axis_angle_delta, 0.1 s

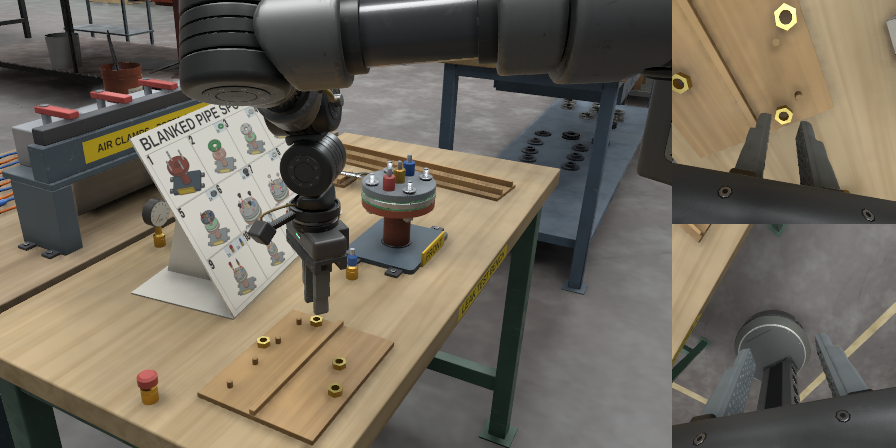R 426 -329 318, 0 0 -100, -27 -96 0, 57. L 457 366 49, 0 0 -100, 98 -21 0, 25. Base. Camera -201 807 541, 73 -53 -42, -59 -81 0

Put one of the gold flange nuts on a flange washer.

right position: -0.1 0.0 0.0
left position: 0.0 0.0 -0.3; rotation: -0.01 -0.30 -0.95 0.1
base: 0.0 0.0 0.0
